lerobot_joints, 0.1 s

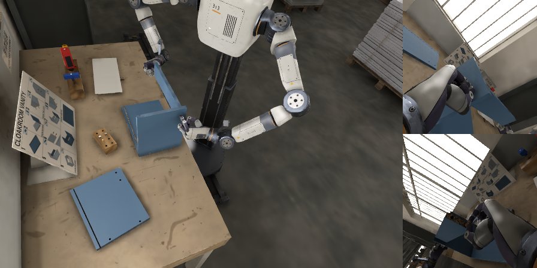R joints -10 68 -75 108 71 79 59, 278 -254 1064, 58 80 14, 81 -59 0, 0, tips 17 37 106, 19 54 109, 7 45 62, -10 43 55, -22 42 51. L joints 59 43 -110 84 42 46 110, 481 45 1089, -31 -95 6, -95 32 1, 0, tips 21 -44 80, 17 -48 125, 6 -44 75, -10 -40 66, -23 -39 60. Torso joints 922. Base. Camera 1152 382 1888, -61 -21 -76, -50 85 16
{"right_j1.pos": -10.4, "right_j2.pos": 68.2, "right_j3.pos": -75.2, "right_j4.pos": 108.2, "right_j5.pos": 70.6, "right_j6.pos": 78.9, "right_j7.pos": 59.2, "right_grip.pos": 0, "right_thumb_x.pos": 17.1, "right_thumb_y.pos": 37.0, "right_thumb_z.pos": 106.3, "right_index_x.pos": 18.7, "right_index_y.pos": 53.7, "right_index_z.pos": 108.8, "right_middle_x.pos": 6.5, "right_middle_y.pos": 45.3, "right_middle_z.pos": 62.4, "right_ring_x.pos": -9.9, "right_ring_y.pos": 43.0, "right_ring_z.pos": 55.5, "right_little_x.pos": -22.0, "right_little_y.pos": 41.8, "right_little_z.pos": 50.6, "left_j1.pos": 59.3, "left_j2.pos": 42.8, "left_j3.pos": -110.5, "left_j4.pos": 83.9, "left_j5.pos": 42.5, "left_j6.pos": 46.2, "left_j7.pos": 109.7, "left_grip.pos": 0, "left_thumb_x.pos": 21.1, "left_thumb_y.pos": -44.0, "left_thumb_z.pos": 80.2, "left_index_x.pos": 17.2, "left_index_y.pos": -47.8, "left_index_z.pos": 124.5, "left_middle_x.pos": 5.7, "left_middle_y.pos": -43.9, "left_middle_z.pos": 74.8, "left_ring_x.pos": -9.7, "left_ring_y.pos": -40.4, "left_ring_z.pos": 66.2, "left_little_x.pos": -22.5, "left_little_y.pos": -38.5, "left_little_z.pos": 59.7, "t1.pos": 922.1, "forward.pos": 0.0, "left.pos": 0.0, "turn_left.pos": 0.0}

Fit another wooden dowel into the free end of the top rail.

{"right_j1.pos": -10.3, "right_j2.pos": 68.0, "right_j3.pos": -75.2, "right_j4.pos": 108.3, "right_j5.pos": 70.6, "right_j6.pos": 78.7, "right_j7.pos": 59.0, "right_grip.pos": 0, "right_thumb_x.pos": 22.1, "right_thumb_y.pos": 64.0, "right_thumb_z.pos": 85.3, "right_index_x.pos": 26.7, "right_index_y.pos": 26.7, "right_index_z.pos": 81.8, "right_middle_x.pos": 6.5, "right_middle_y.pos": 45.3, "right_middle_z.pos": 61.7, "right_ring_x.pos": -10.0, "right_ring_y.pos": 43.0, "right_ring_z.pos": 55.3, "right_little_x.pos": -21.5, "right_little_y.pos": 41.8, "right_little_z.pos": 50.6, "left_j1.pos": 59.2, "left_j2.pos": 42.7, "left_j3.pos": -110.4, "left_j4.pos": 84.1, "left_j5.pos": 42.5, "left_j6.pos": 46.0, "left_j7.pos": 109.5, "left_grip.pos": 0, "left_thumb_x.pos": 21.1, "left_thumb_y.pos": -44.1, "left_thumb_z.pos": 80.2, "left_index_x.pos": 16.3, "left_index_y.pos": -47.3, "left_index_z.pos": 124.3, "left_middle_x.pos": 5.7, "left_middle_y.pos": -43.9, "left_middle_z.pos": 74.7, "left_ring_x.pos": -9.7, "left_ring_y.pos": -40.0, "left_ring_z.pos": 66.2, "left_little_x.pos": -22.5, "left_little_y.pos": -38.5, "left_little_z.pos": 59.6, "t1.pos": 922.2, "forward.pos": 0.0, "left.pos": 0.0, "turn_left.pos": 0.0}
